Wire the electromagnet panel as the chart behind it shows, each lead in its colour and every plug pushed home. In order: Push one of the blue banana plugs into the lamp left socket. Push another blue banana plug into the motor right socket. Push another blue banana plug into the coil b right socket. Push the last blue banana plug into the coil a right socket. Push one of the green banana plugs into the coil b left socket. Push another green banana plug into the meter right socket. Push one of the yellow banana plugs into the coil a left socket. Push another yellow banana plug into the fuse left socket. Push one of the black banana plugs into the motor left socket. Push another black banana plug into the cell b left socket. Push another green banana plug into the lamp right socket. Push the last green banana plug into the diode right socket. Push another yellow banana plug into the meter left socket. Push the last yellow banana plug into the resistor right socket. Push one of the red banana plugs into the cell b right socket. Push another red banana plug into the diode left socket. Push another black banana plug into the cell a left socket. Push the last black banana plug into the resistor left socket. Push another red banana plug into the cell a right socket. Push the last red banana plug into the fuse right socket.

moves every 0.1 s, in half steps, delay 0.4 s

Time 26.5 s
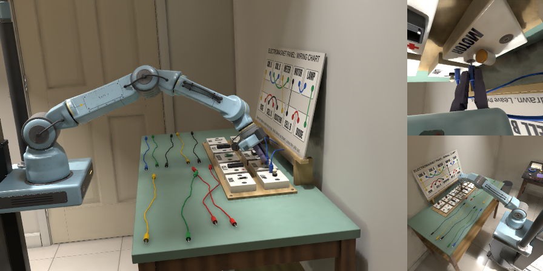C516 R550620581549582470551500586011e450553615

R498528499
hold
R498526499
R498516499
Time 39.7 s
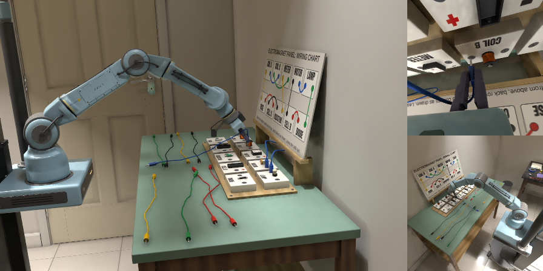C516 R539617640556583507488500599011e439537629

R504506501
R503508500
R502510501
R502510501
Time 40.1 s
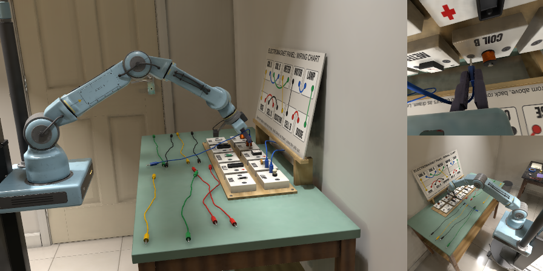C516 R541617640556583507488500599011e440540629

R499510502
R500510500
R500508500
hold
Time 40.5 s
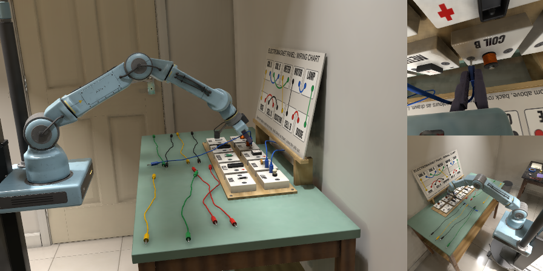C516 R542619640556583507488500599011e441541629

hold
R500516500
R500526500
R500532500
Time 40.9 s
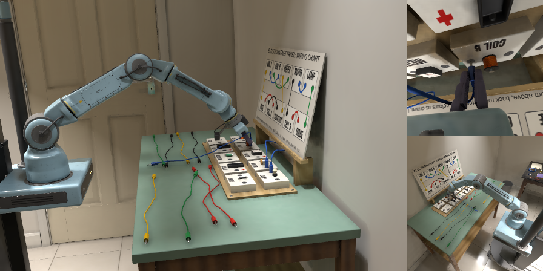C516 R542620640556582507488500599011e441542630

R500534500
R500534500
R500528500
hold
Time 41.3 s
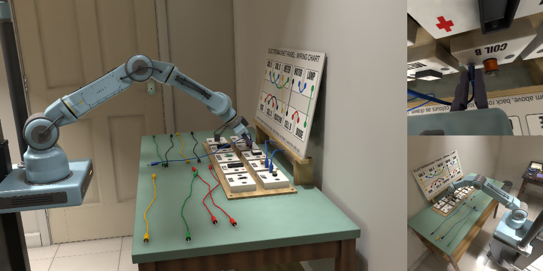C516 R542622640557582507488500599011e441542630

R500526500
R500516500
R500506500
R500502500
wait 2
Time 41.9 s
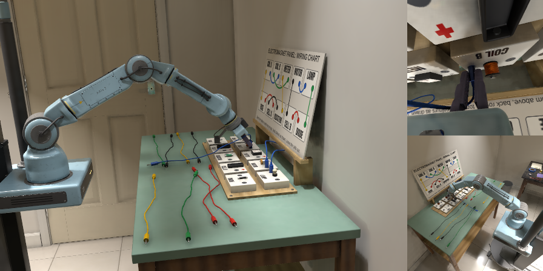C516 R542623640558581507488500599011e442543630

R500502500502500501510
R500502500502500501505
hold
hold
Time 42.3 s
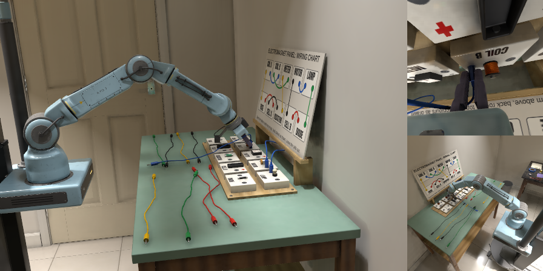C516 R542623640557582507488500599011e442543630

hold
hold
R490486500499500502500
R480472499499500504500
